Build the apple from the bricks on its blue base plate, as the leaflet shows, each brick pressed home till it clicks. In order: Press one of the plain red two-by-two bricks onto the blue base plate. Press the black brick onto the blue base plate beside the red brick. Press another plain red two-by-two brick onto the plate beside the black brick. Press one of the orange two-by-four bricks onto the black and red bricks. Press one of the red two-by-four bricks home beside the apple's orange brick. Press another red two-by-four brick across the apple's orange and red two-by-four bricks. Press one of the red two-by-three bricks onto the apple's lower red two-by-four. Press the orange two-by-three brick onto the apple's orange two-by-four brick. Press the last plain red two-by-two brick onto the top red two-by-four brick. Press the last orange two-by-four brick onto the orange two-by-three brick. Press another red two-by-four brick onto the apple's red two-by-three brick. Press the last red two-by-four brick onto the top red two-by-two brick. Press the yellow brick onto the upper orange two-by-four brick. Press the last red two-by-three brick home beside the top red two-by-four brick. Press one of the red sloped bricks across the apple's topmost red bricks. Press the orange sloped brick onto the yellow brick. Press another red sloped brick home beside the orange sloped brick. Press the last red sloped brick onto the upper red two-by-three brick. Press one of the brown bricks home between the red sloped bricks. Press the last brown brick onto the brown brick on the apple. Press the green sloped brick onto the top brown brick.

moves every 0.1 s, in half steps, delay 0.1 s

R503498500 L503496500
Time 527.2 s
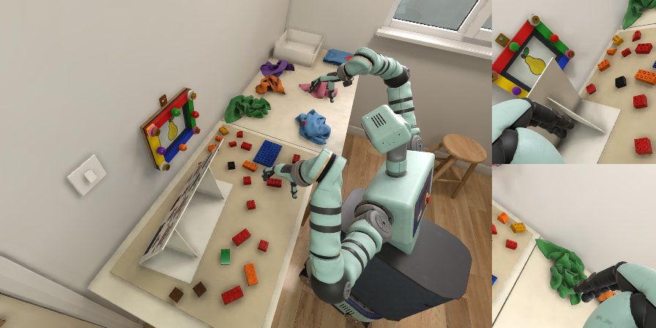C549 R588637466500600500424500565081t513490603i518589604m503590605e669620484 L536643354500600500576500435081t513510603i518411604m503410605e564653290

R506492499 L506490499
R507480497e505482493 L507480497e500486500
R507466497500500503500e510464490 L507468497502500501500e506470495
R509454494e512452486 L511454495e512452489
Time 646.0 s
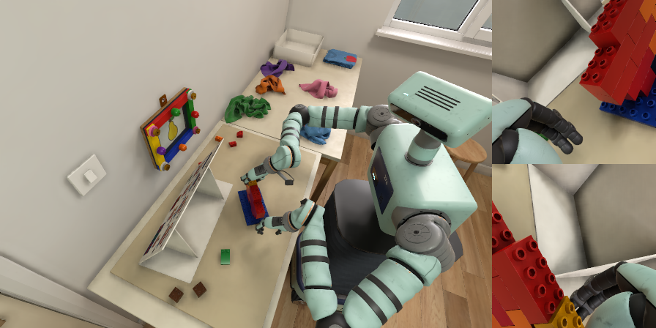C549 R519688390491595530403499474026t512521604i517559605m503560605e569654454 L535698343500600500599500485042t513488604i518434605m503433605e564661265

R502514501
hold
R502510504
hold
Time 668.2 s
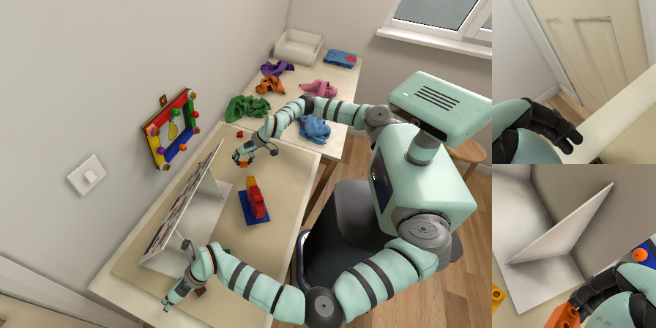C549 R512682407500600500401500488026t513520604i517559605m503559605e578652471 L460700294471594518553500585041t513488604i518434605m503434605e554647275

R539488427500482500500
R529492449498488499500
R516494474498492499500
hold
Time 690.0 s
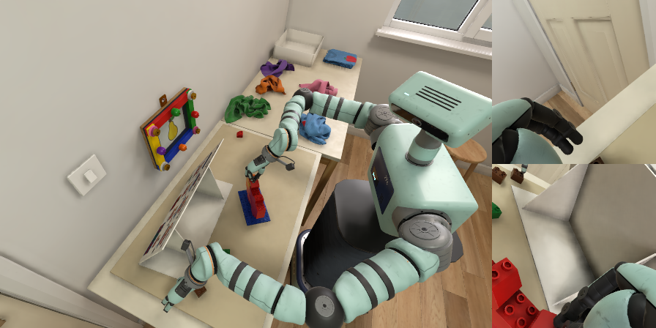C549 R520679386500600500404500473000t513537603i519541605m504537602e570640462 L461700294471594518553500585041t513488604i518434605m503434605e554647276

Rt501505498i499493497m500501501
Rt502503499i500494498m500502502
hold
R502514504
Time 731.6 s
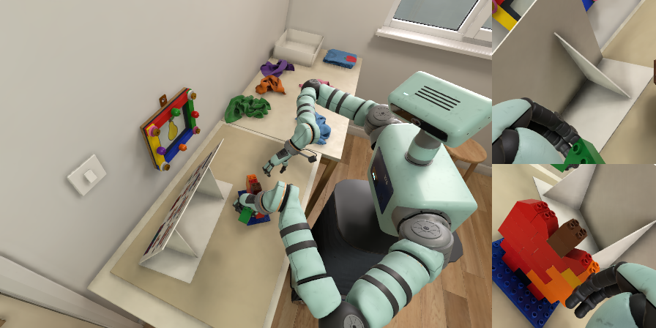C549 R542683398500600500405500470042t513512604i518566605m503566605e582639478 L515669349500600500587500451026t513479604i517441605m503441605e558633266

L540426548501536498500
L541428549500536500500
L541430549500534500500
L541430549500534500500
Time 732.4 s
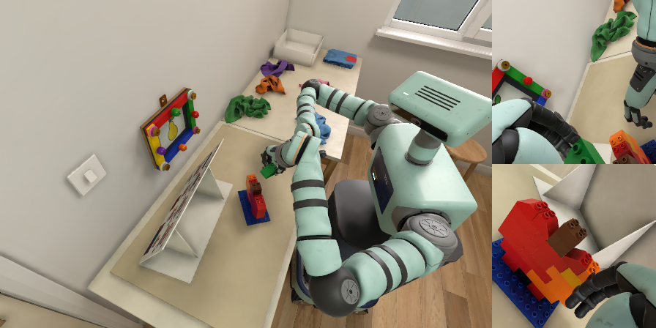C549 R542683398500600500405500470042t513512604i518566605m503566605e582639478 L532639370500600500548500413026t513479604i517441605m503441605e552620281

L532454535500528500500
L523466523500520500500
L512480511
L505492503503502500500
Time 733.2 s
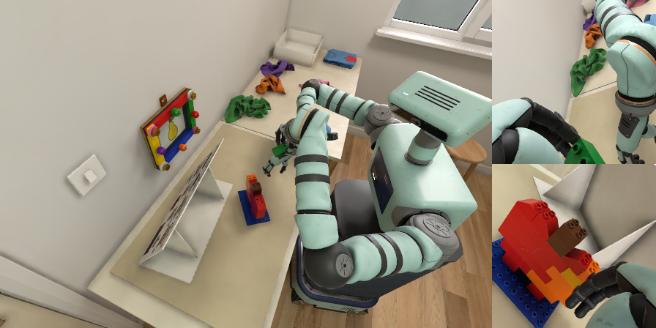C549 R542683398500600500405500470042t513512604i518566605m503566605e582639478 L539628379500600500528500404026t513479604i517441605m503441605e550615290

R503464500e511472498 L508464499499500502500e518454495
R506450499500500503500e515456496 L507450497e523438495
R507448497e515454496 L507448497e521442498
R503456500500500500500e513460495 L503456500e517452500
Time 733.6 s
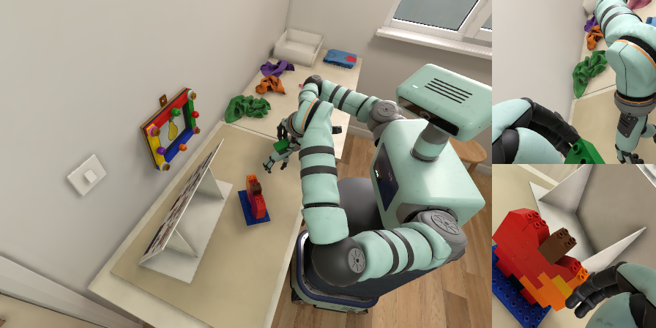C549 R542676398499600500405499470042t513512604i518566605m503566605e584633478 L540621379500600500528500404026t513479604i517441605m503441605e553605289

R497468500e513468495 L494470501e513462502
R497486500500500497500e511484495 L493488500e507478500
R500498500 L497498500e503492500
hold
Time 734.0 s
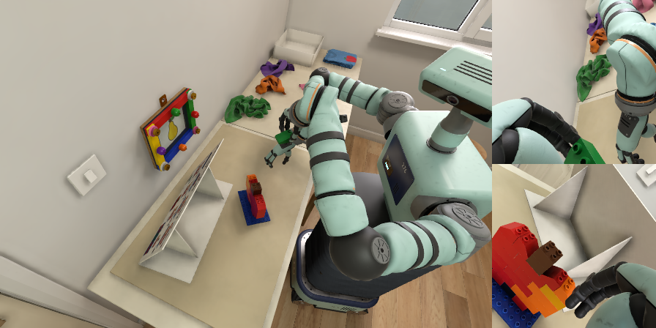C549 R542669398500600500405500470042t513512604i518566605m503566605e587625477 L539614379500600500528500404026t513479604i517441605m503441605e556596289

L501496498
R501494498
hold
Lt500479493 B502504496
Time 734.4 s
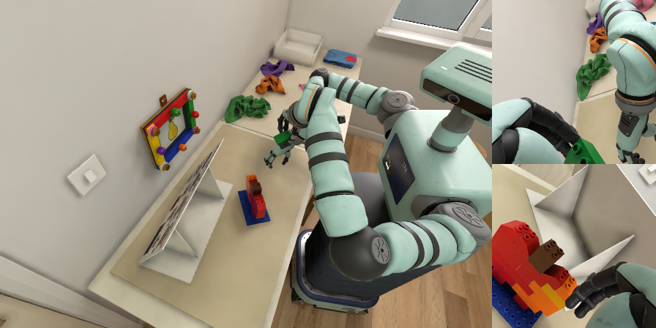C549 R542670398500600500405500470042t513512604i518566605m503566605e587626477 L539615379500600500528500404026t513479604i517441605m503441605e557596288

B506515484
L500498497501500498500 B512528470
B518540458
B522547451
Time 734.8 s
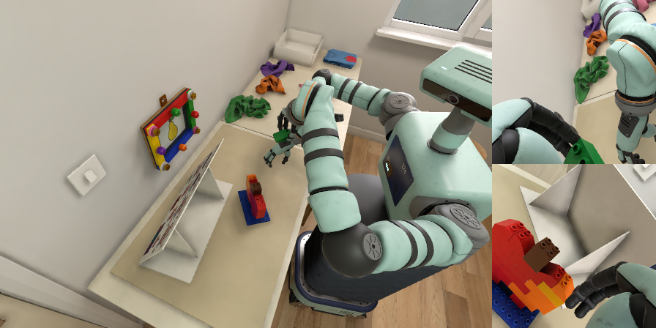C549 R541670399500600499403499475042t513512604i518566605m503566605e589626474 L537614380500600499524499403026t512479604i517441605m503441605e549596287

B523550448
L503496500 B522547450
B519540457
B514530468
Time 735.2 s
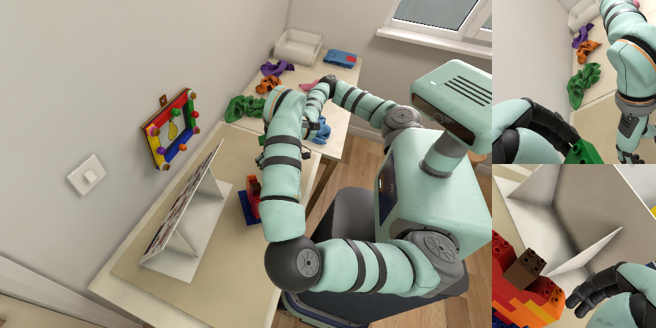C549 R533670395500600501401500490042t513512604i518566605m503566605e593626463 L526615376501600500508500400026t512479604i517441605m503441605e526596285

B507517483
hold
hold
hold
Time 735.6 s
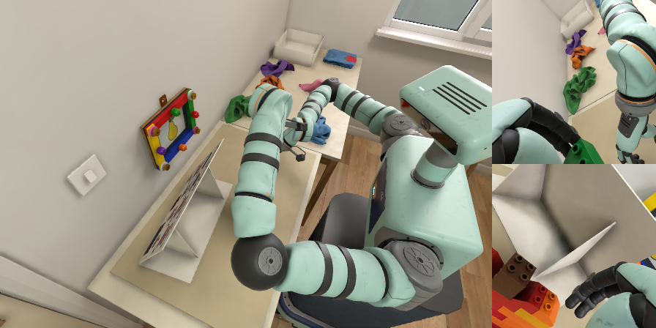C549 R530670394500600500400500496042t513512604i518566605m503566605e595625459 L522615376501600500502500400026t512479604i517441605m503441605e516595285

hold
hold
hold
hold
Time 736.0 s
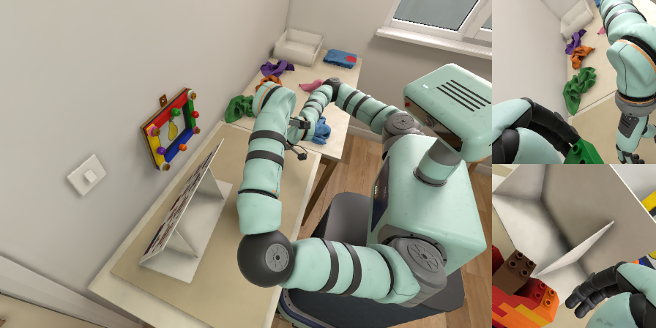C549 R531670395500600500400500496042t513512604i518566605m503566605e595625459 L523615377500600500502500400026t512479604i517441605m503441605e516596285

Lt503479493
R504496501
hold
R504496508 L501504498500504500500
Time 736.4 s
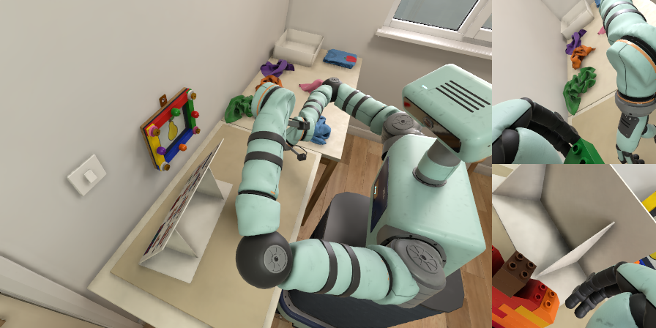C549 R531670395500600500400500496042t513512604i518566605m503566605e595625459 L523615377500600500502500400026t512479604i517441605m503441605e516596285

R509490521 L501516498500512500500
R517484539 L503528500500522500500
R524482556 L503538500500528500500
R527482556 L503544500500532500500
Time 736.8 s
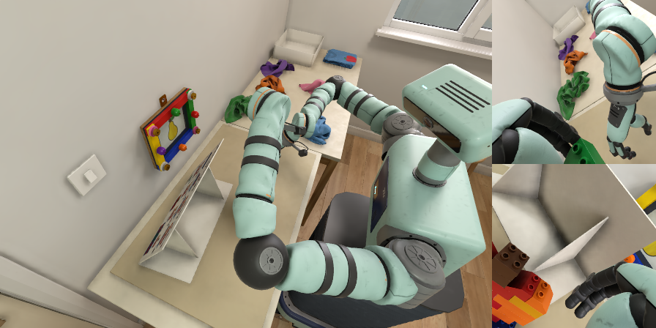C549 R533668400500600500400500496042t513512604i518566605m503566605e600624462 L523619377500600500493500400026t513479604i517441605m503441605e515600285

R520484544 L504548498500536500500
R512490525 L502548497500536500500
R504494508 L501548498500534500500
L501548498500534500500
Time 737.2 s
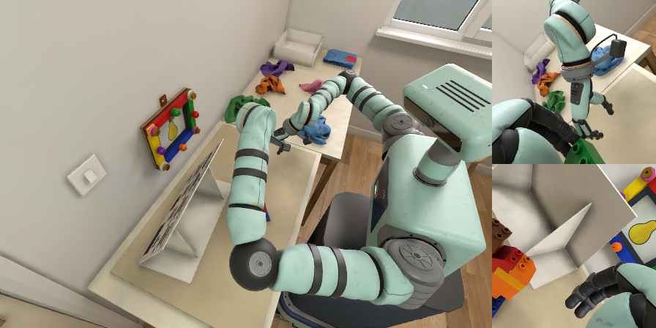C549 R537666410500600500400500496042t513512604i518566605m503566605e610620467 L523629377500600500467500406026t513479604i517441605m503441605e513610287

L502548497500534500500
L501546498500534503500
L503546500500536503500
L504548498500536500500
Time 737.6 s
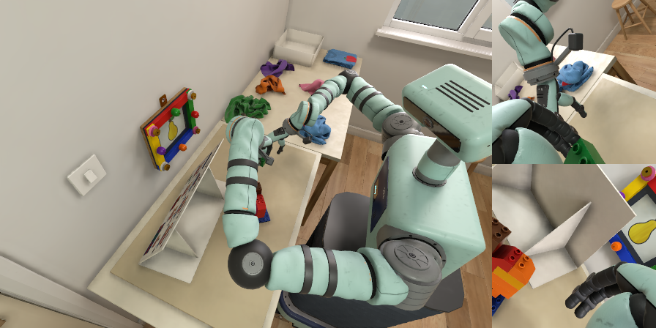C549 R537666410500600500400500496042t513512604i518566605m503566605e610620467 L523640377500600500446500416026t513479604i517441605m503441605e513619290

L504548498500534500500
L501548498500534500500
L501546498499534502500
L503546500499534502500
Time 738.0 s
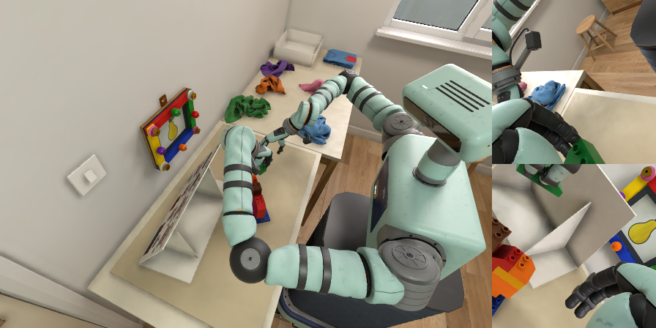C549 R537666410500600500400500496042t513512604i518566605m503566605e610620467 L523652377500600500423500436026t513479604i517441605m503441605e514627295

L504548498500534500500
L502548497500534500500
L501544498502534501500
L501538498500530503500
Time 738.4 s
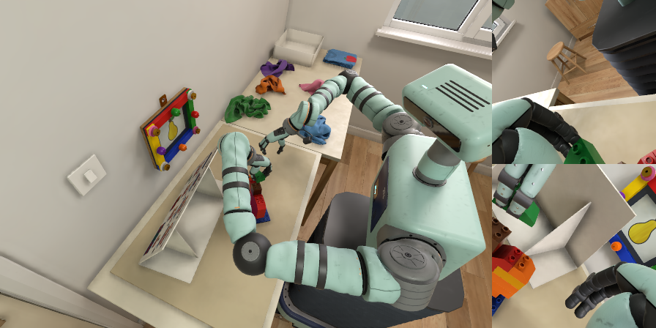C549 R537666410500600500400500496042t513512604i518566605m503566605e610620467 L523664377500600500409500459026t513479604i517441605m503441605e515633300

L502530497499522502500
L502518497500512500500
hold
hold
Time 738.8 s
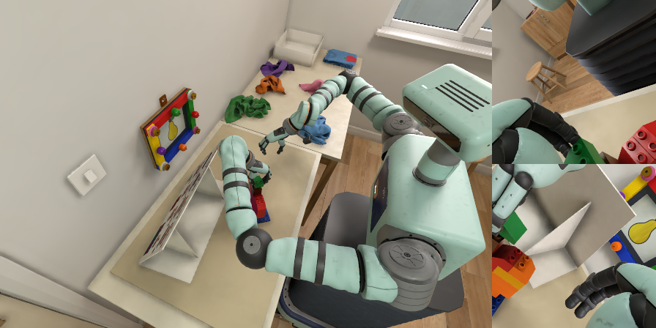C549 R537666410500600500400500496042t513512604i518566605m503566605e610620467 L523671377500600500403500475026t513479604i517441605m503441605e517636304

hold
hold
L500502500502504501500
L498510499502506501500
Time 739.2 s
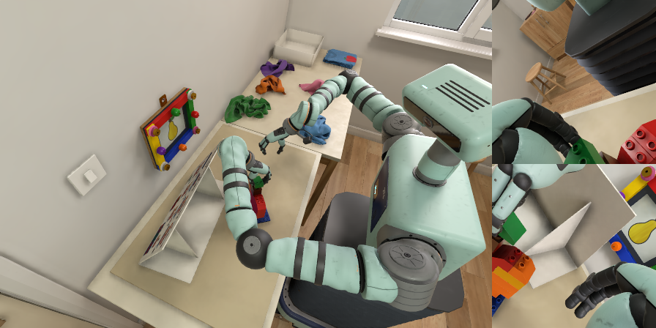C549 R537666410500600500400500496042t513512604i518566605m503566605e610620467 L523671377500600501403500476026t513479604i517441605m503441605e517636304

L498510499500504500500
L501508498
L502506497
L502504497
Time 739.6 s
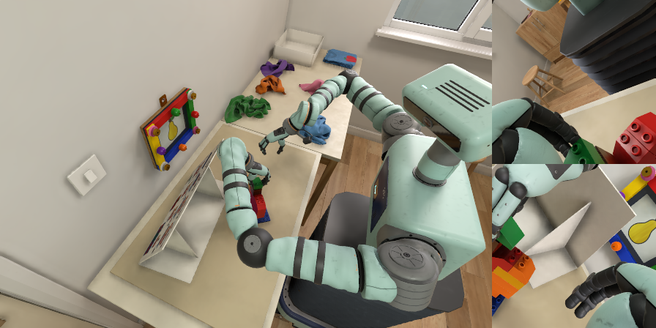C549 R537666410500600500400500496042t513512604i518566605m503566605e610620467 L523674377500600501402500478026t513479604i517441605m503441605e517638305

L501506498
L500508497
L500508497
hold
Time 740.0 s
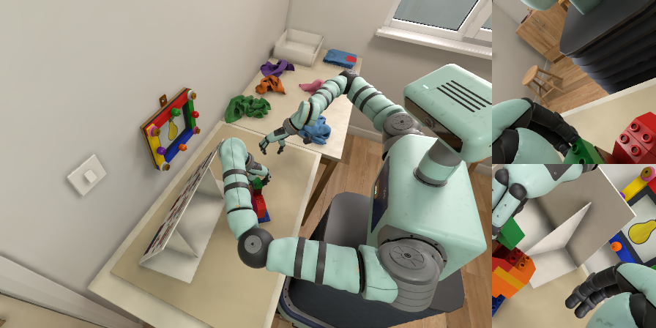C549 R537666410500600500400500496042t513512604i518566605m503566605e610620467 L523674377500600501402500478026t513480604i517441605m503441605e517638305

hold
L500504497t501479494i500513497
L500500497
L501496498
L501494498
L501494496
L502494497
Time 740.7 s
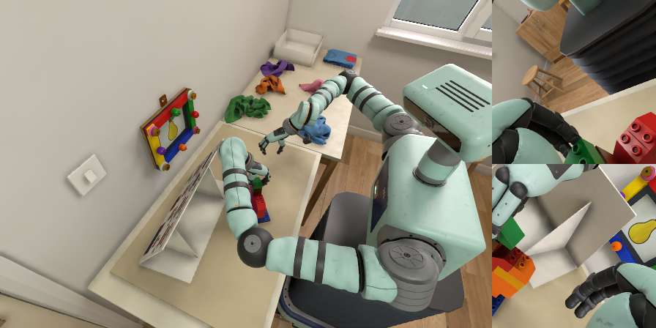C549 R537666410500600500400500496042t513512604i518566605m503566605e610620467 L523673377500600501402500478026t512480604i518441605m503441605e517637305

hold
hold
L501496498499498502500
L501496498497494500500
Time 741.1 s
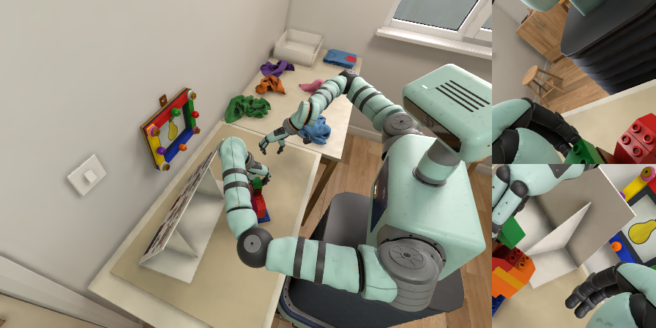C549 R537666410500600500400500496042t513512604i518566605m503566605e610620467 L523673377500600501402500478026t512480604i518441605m503441605e517637305

L502498497
L502504497
L502506497
L501504498
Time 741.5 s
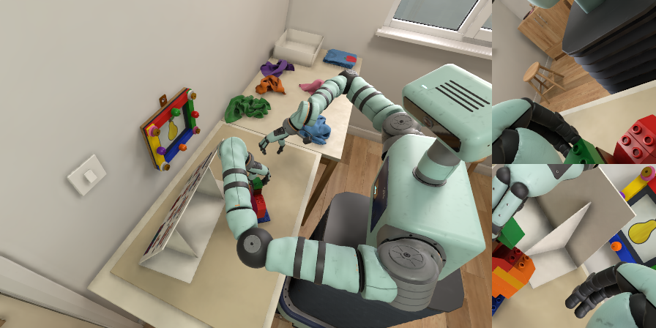C549 R537666410500600500400500496042t513512604i518566605m503566605e610620467 L523673377499600500403499476026t512480604i518441605m503441605e517637305

L501506498
hold
L501506498
hold
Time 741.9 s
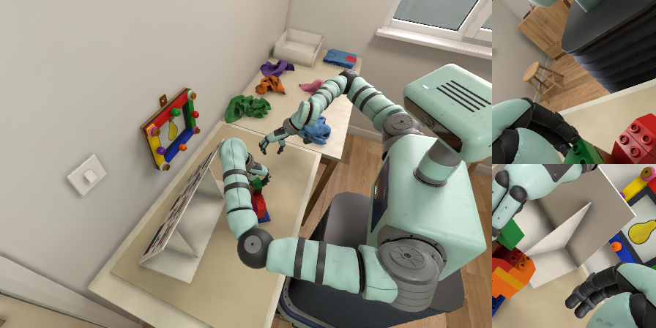C549 R537666410500600500400500496042t513512604i518566605m503566605e610620467 L523674377499600500403499475026t512480604i518441605m503441605e517638305

hold
L501512498t503474491i499515495m501509497
L501518498t503470489i499518495m501511497
L501518498t503470488i500518494
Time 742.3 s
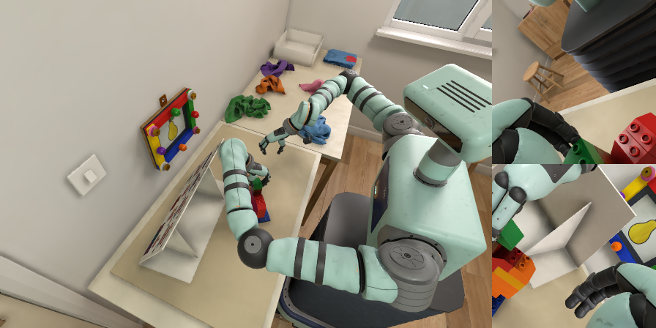C549 R537666410500600500400500496042t513512604i518566605m503566605e610620466 L523675377499600500403499475026t512480604i517442605m503441605e517638305

L501520498t504470488i500519494
L501520498m500510497
hold
hold
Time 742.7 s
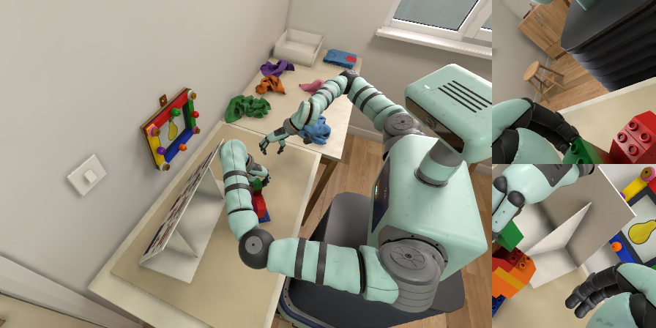C549 R537666410500600500400500496042t513512604i518566605m503566605e610620466 L523675377499600500403499475025t512480604i518442605m504442604e518639305

hold
L501510498t501484496i499509498m500505499
L501504498t501500500i500501500m500501500
L501502498t500501500i500499500m500499500
L501500498t500501500i500498500m500498500
L502498497t500501500i500498500m500498500
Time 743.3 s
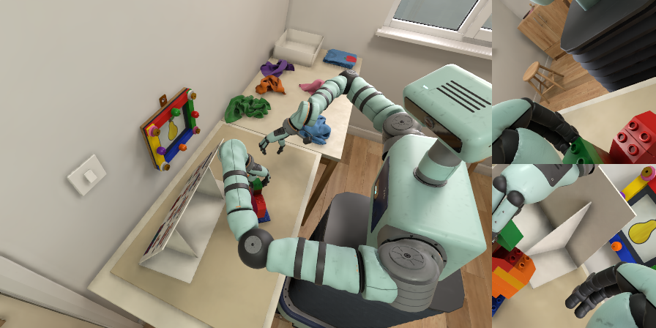C549 R537666410500600500400500496042t513512604i518566605m503566605e610620467 L523676377499600500403499476029t513482604i518441605m504441605e518639305

L502490497t500502500i500498500m500498500
L502466497t500507500i500494500m500494500
L505442496t500504500i500497500m500497500
L517434490500496500500t500507500i500492500m500492500
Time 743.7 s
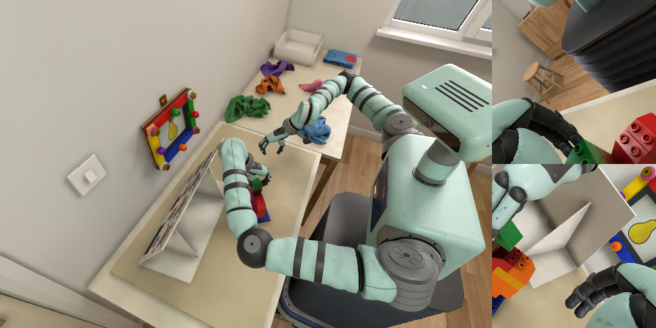C549 R537666410500600500400500496042t513512604i518566605m503566605e610620467 L523673377499600500403499476034t513484604i518438605m504438605e517637305

L535440481500492500500t500510500i500488500m500489500
L562456468500484500500t500515500i500483500m500484500
L586472455501478498500t500516500i500486500m500484500
L595480449501476498500i500490500
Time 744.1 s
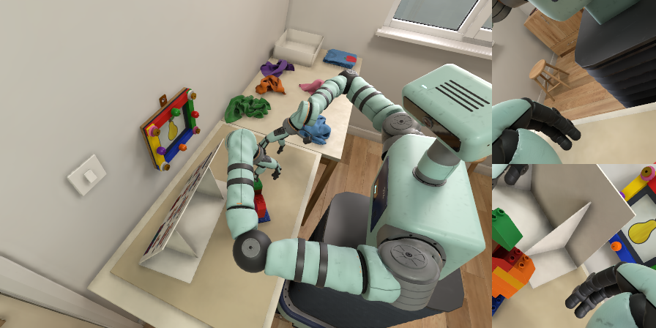C549 R537666410500600500400500496042t513512604i518566605m503566605e610620467 L531660374498600500405498469057t512495604i518425605m504426605e515631299

L592484453500478497500
L575488463500482497500
L556492473500486497500
L530494485
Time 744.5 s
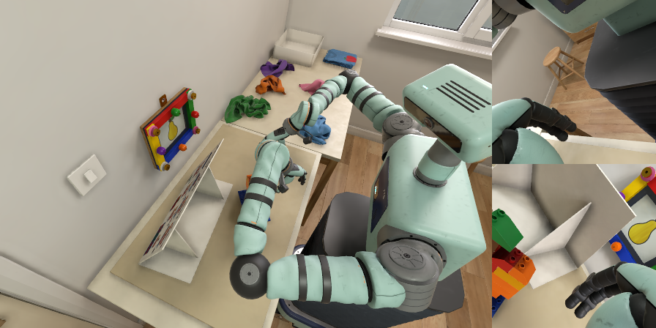C549 R537666410500600500400500496042t513512604i518566605m503566605e610620467 L550657364499600500411499454079t512506604i518415605m504415605e514631287

hold
L503498500
hold
hold
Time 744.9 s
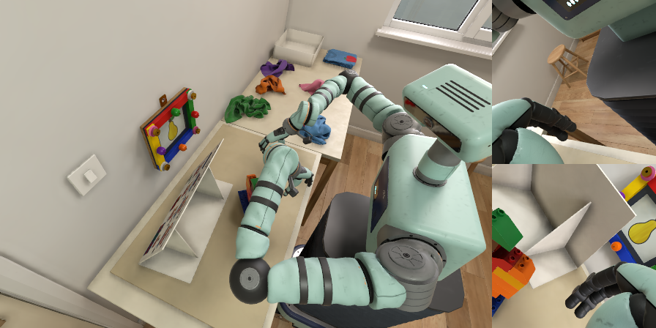C549 R537666410500600500400500496042t513512604i518566605m503566605e610620467 L553657362500600500413499451079t512506604i518415605m504415605e514631286

hold
hold
hold
hold
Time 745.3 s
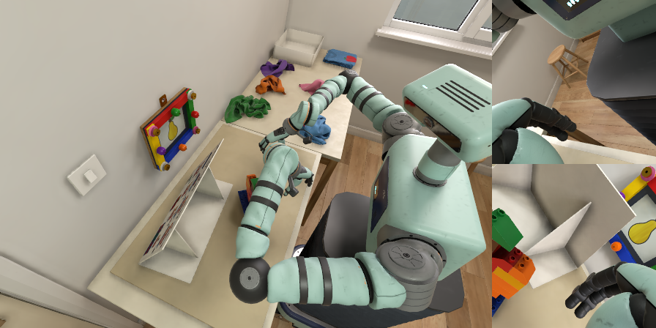C549 R537666410500600500400500496042t513512604i518566605m503566605e610620467 L553657362500600500413500451079t512506604i518415605m504415605e514631286

hold
hold
hold
hold
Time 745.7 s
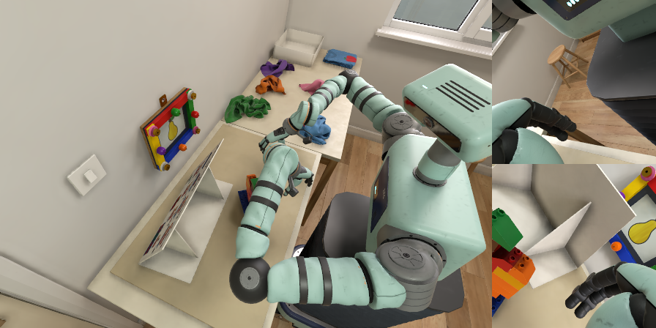C549 R537666410500600500400500496042t513512604i518566605m503566605e610620467 L553657362500600500413500451079t512506604i518415605m504415605e514631286

done
